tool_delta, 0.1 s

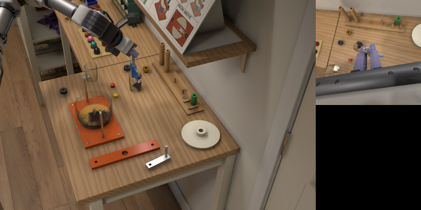R -71 788 1138, 46 77 45, 70 0 -72, 9. Base. Camera 1028, 1 67 74, 100 -2 0

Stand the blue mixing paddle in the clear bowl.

R469513482500500500492
